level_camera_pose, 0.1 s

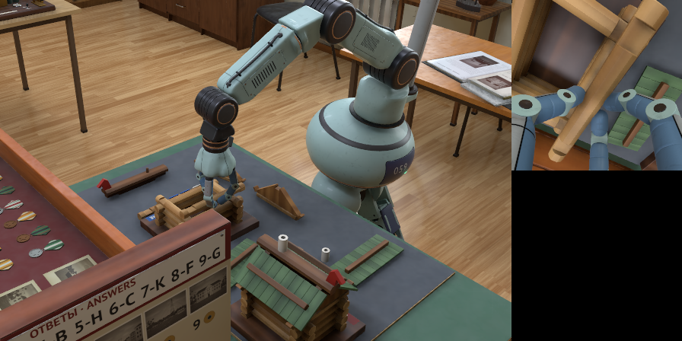R -81 841 1225, -3 100 4, 68 5 -73, 17, tips 0 -22 146, 11 10 144, -11 10 144. Base. Camera 965, 1 53 85, 100 -2 0
R480710556497600504568505427017t500500500i500500500m500500500 B500500500

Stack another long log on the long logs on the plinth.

R479712557496600504567506426003t500510496i496494497m504494497
